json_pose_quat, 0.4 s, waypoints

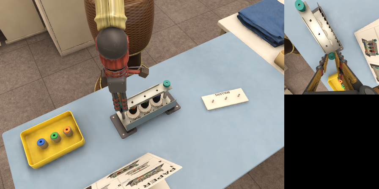R 666 -29 145, 0 0 -100, 100 -8 0, 24. Base. Camera 1100 -5 817, -56 6 -82, 12 99 0
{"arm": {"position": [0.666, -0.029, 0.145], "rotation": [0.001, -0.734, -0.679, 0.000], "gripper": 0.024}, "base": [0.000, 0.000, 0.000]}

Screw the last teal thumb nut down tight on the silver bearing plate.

{"arm": {"position": [0.667, -0.029, 0.146], "rotation": [-0.001, -0.959, -0.284, -0.002], "gripper": 0.017}}
